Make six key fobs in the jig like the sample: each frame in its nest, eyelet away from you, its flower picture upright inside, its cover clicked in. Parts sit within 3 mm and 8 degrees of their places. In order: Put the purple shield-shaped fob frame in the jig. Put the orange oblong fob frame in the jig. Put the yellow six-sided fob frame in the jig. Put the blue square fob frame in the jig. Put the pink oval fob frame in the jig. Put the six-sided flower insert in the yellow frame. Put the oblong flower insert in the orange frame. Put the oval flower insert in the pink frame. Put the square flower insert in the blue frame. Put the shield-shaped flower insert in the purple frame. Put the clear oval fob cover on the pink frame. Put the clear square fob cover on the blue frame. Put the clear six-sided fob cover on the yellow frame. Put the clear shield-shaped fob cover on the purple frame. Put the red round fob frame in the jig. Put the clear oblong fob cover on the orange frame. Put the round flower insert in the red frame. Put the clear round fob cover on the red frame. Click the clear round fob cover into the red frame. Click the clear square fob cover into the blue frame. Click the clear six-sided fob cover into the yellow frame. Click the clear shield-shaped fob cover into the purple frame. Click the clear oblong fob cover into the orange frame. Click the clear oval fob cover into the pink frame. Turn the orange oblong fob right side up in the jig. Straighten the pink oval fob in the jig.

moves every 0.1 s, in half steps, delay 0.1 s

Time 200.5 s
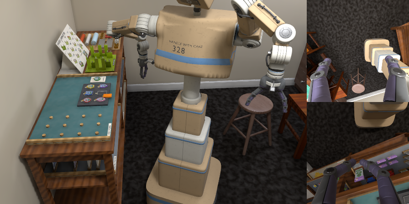C535 R482741686499600500459500409007t500488646i500512647e439646670 L613663482500600500407500536126t500575646i500426647e590569528

B494538438
B494534445
B495527456
B497521466
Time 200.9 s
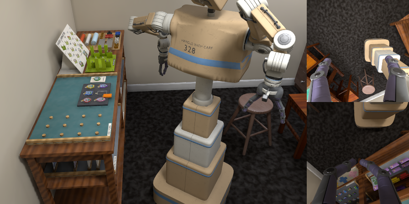C535 R516741694499600500443500418007t500488646i500512647e470646686 L606663469500600500415500553126t500575646i500426647e592569519

B498513479
B499506490
hold
hold
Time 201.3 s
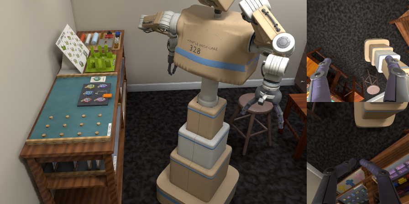C535 R529741695499600500437500423007t500488646i500512647e483646691 L603663464500600500419500559126t500575646i500426647e592569515

hold
hold
hold
R487496489501498506500t500489500i500511500
